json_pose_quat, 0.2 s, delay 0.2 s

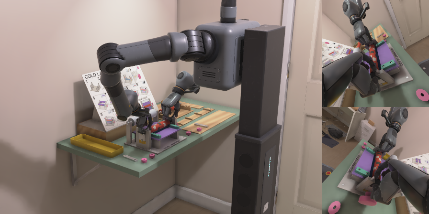R 408 -120 84, 1 5 -100, 20 98 6, 5, tips 16 31 107, 25 60 109, 6 44 67, -13 40 59. L 409 87 84, 1 -5 -100, -19 98 -5, 5, tips 17 -31 107, 25 -60 109, 6 -44 68, -13 -40 60. Base. Camera -740 1518 799, 56 -77 -31, -80 -59 0
{"right": {"position": [0.408, -0.120, 0.084], "rotation": [0.003, 0.101, 0.995, 0.028], "gripper": 0.005, "thumb": [0.016, 0.031, 0.107], "index": [0.025, 0.060, 0.109], "middle": [0.006, 0.044, 0.067], "ring": [-0.013, 0.040, 0.059]}, "left": {"position": [0.409, 0.087, 0.084], "rotation": [0.003, -0.094, 0.995, -0.027], "gripper": 0.005, "thumb": [0.017, -0.031, 0.107], "index": [0.025, -0.060, 0.109], "middle": [0.006, -0.044, 0.068], "ring": [-0.013, -0.040, 0.060]}, "base": [0.000, 0.000, 0.000]}

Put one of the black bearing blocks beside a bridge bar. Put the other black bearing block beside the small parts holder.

{"right": {"position": [0.408, -0.120, 0.094], "rotation": [0.003, 0.101, 0.995, 0.027], "gripper": 0.000, "thumb": [0.019, 0.042, 0.103], "index": [0.024, 0.049, 0.103], "middle": [0.006, 0.044, 0.064], "ring": [-0.013, 0.041, 0.057]}, "left": {"position": [0.410, 0.087, 0.093], "gripper": 0.000, "thumb": [0.019, -0.042, 0.103], "index": [0.024, -0.048, 0.103], "middle": [0.006, -0.044, 0.065], "ring": [-0.013, -0.041, 0.057]}}
